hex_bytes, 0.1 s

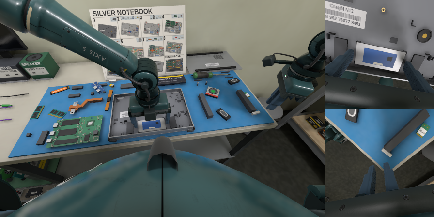R 371 343 293, 0 100 0, 39 0 92, 17. L -41 403 258, 1 100 0, 99 0 14, 104. Base. Head 0 52. Camera 442, 0 78 62, 100 0 0

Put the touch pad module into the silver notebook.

800800800800800800D7980080180080F8028016B6800800800800800
